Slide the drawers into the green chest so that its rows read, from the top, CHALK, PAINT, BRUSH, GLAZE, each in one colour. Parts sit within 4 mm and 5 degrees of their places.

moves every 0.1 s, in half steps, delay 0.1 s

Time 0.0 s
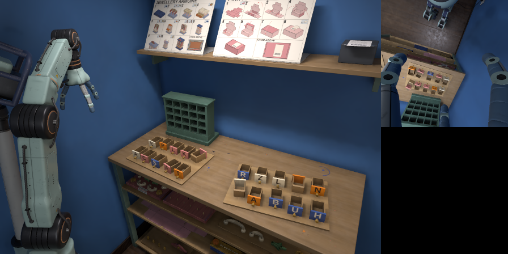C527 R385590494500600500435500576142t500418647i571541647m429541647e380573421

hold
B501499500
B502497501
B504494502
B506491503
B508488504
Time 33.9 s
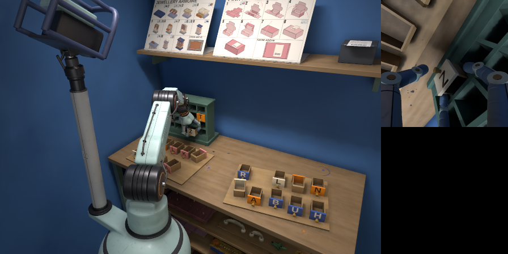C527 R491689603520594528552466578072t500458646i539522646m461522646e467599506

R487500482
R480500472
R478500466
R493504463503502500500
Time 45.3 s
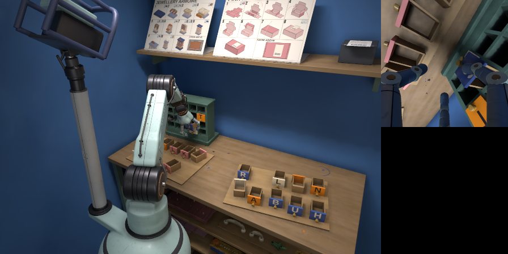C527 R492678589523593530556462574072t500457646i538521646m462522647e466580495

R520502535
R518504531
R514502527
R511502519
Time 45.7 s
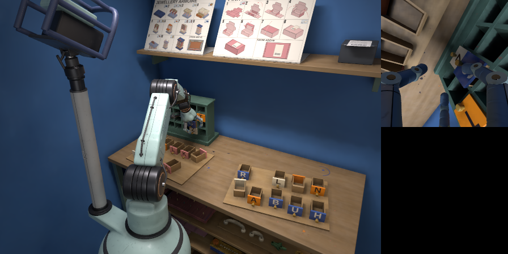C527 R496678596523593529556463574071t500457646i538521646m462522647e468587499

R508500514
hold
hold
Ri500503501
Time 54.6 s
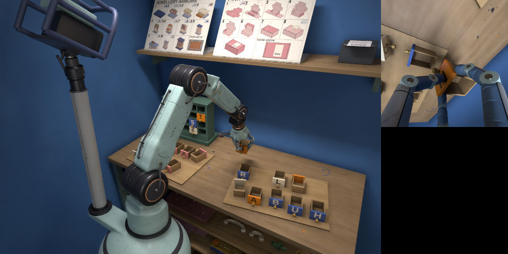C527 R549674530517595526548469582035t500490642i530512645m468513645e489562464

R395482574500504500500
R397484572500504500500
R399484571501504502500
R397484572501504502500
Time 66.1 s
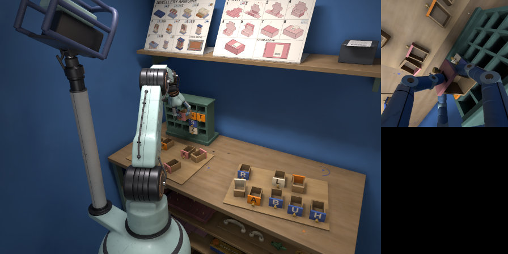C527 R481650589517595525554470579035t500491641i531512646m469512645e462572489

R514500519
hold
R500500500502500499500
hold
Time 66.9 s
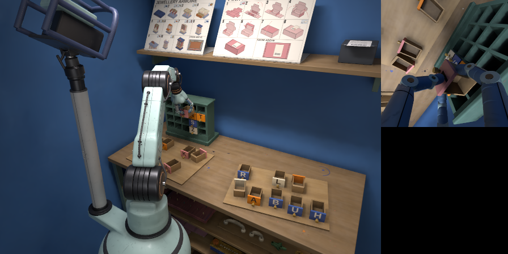C527 R483649592519594528552466578035t500491641i531512646m469512645e462573490

R509500513
R515502521i478496493
R518500529
R521500532
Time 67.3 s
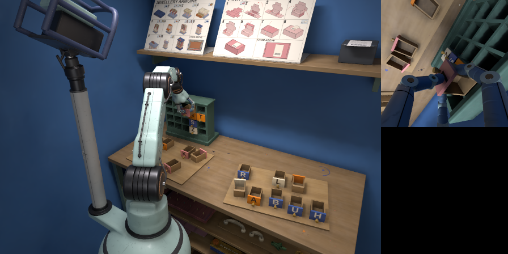C527 R486649596520594529552465578035t500491641i531513646m469512645e463577493

R522500534
R518500529
R515500521
R507500510
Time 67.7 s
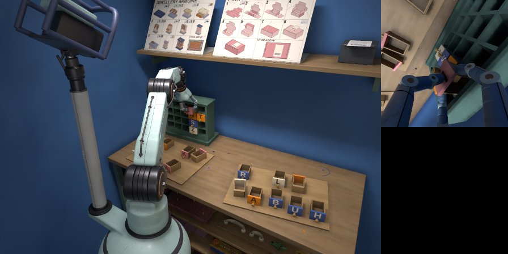C527 R490649602519594529552465578035t500491641i531513646m469512645e465585498

hold
hold
R500500500t500501500i489497497m511497497
Rt500499500i499500500m501500500
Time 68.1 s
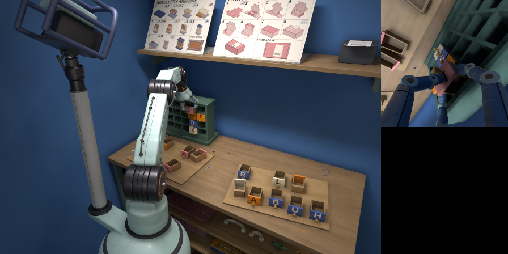C527 R490650602520594529552465578035t500491641i531513646m469512646e465585499

Rt500498500i502501500m498501500
Rt500496500i503502500m497502500
Rt500481503i508507500m492507500
Rt500472504i513512500m487512500
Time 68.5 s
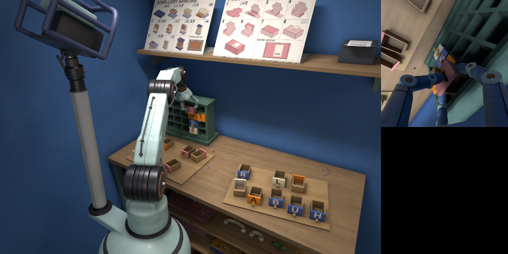C527 R490650602520594529552465578045t500485642i535515646m465514646e465585499

Rt500474504i508509501m492510501
Rt500484502i501504500m499504500
Rt500492501i495499500m505499500
Rm505498500
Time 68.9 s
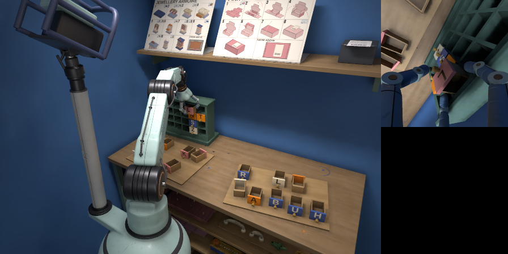C527 R490650602520594529552465578074t500459646i541523646m459523646e465585499

R496500495
R489500485
R482500476
R479498468
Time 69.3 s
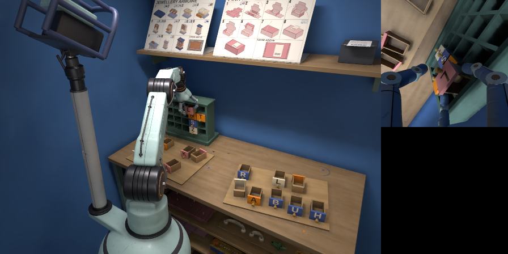C527 R488650599520594529552465578071t500457646i538522646m462521646e464581496

R487502465
R500508463500504500500
R517512465502506499500
R532514472503508498500
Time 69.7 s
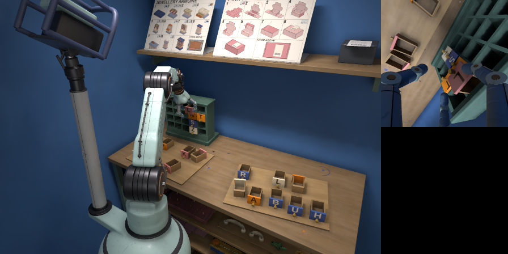C527 R488651592521593530554464576071t500457646i538522646m462521646e464573490

R536510489
R529502513
R522498531
R520502538
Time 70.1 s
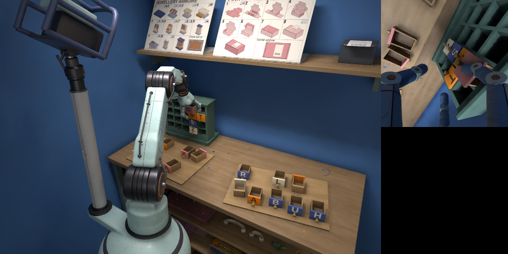C527 R495652593522593530555463575071t500457646i538521646m462521646e466576491

R518502531
R512500521
R505500511
hold
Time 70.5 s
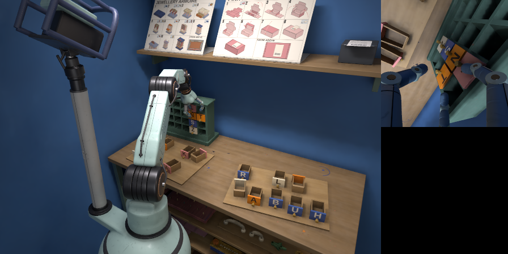C527 R497652598522593530555463575070t500457646i537520646m462521646e468581495

Ri500502500
hold
R501500502i501503500
R495500494i501504501
R485502476
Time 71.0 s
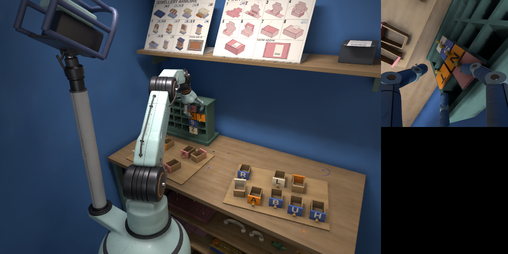C527 R497652598522593530555463575070t500457646i537521646m462521646e467580495

R458508459i501502500
R421516446i500499500
R397528446498502501500
R384538456497500502500
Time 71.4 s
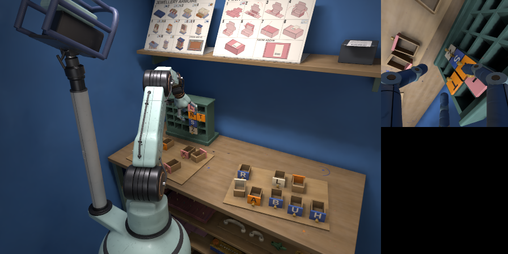C527 R482656587522593530555462574071t500457646i538523647m462521646e461570487

R382544467
R378546472497500502500
R376548472495500504500
R376550472
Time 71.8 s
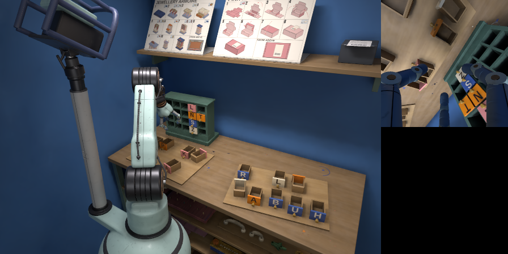C527 R456666581521594528556465575071t500457646i538522647m462521646e450569486

R377548473497500502500
R380546474497500502500
R380550474
R380552474498500504500
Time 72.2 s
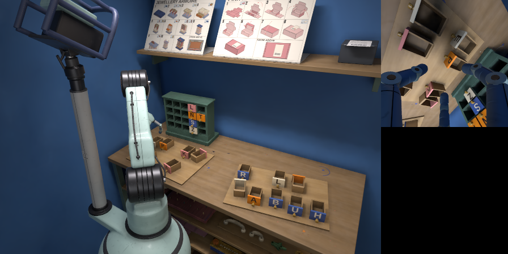C527 R430676575521594527556466576071t500457646i538522647m462521646e438572488

R384552476
R396552479497498502500
R421550483
R455542489
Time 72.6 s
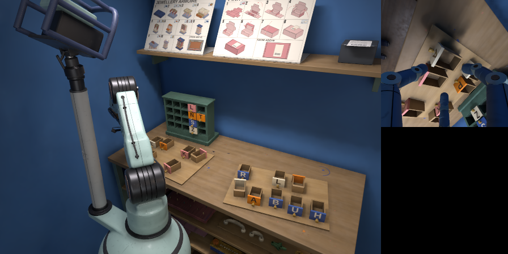C527 R407688571519595525556468577071t500457646i538522647m462521646e426579491

R484528495500500503500
hold
hold
hold
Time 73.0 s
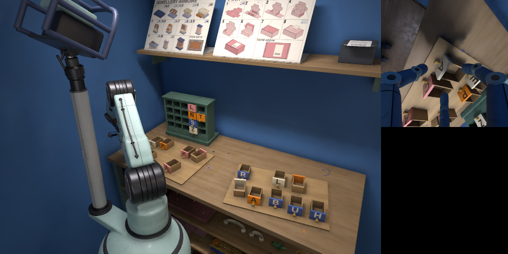C527 R405691570518595525556469577071t500457646i538522647m462521646e425581492

hold
R504518505
R506536505
R505546504
R503546500
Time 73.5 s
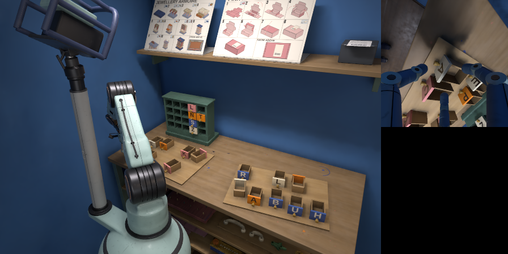C527 R406696571518595525556469577071t500457646i538522647m462521646e425584495

R500536500
R500524500
R500512500
hold
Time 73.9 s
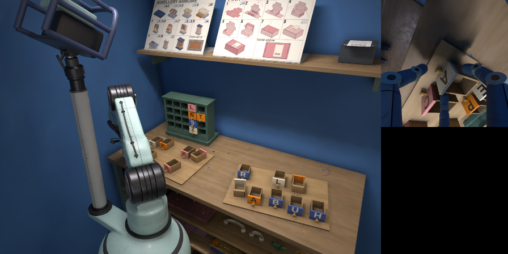C527 R406703571518595525556469577071t500457646i538522647m462521646e424587497

hold
Rt500506500i495497500m505497500
Rt500512500i490494500m510494500
Rt500512500i490494500m510494500
Rt500512500i489493500m510494500
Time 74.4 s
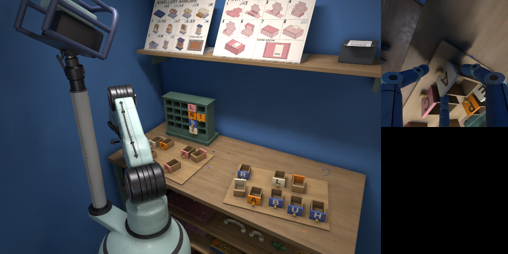C527 R406703571518595525556469577058t500465646i533519647m467518647e424587497

Rt500512500i500501499m499502500
Rt500512500
Rt500512500i501502499
Rt500512500
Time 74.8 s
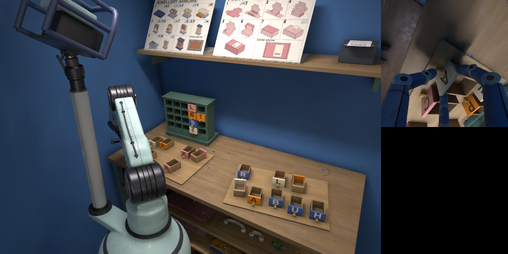C527 R406703571518595525556469577049t500479647i533519647m466519647e424587497

Rt500500499i495498499m506497499
Rt500502497i488493497m512493497
Rt500505494i481489493m519489493
Rt500511494i478488492m522488492
